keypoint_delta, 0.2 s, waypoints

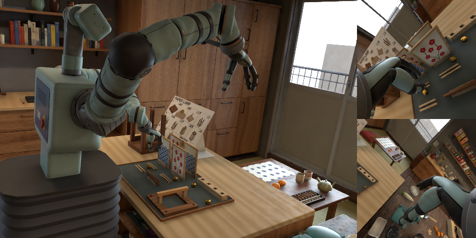R 183 139 895, 0 100 0, 85 0 53, 81, tips 13 -10 103, 18 89 104, 3 89 105. L -67 530 1363, 0 100 2, -73 1 -68, 21, tips 13 -22 104, 18 -56 105, 4 -56 105. Base. Camera 664, 2 27 96, 100 -8 0

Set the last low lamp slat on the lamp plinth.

R500500500500500500500500500 L500530461500500505500500491t500500500i500501500m500500500 B500500500
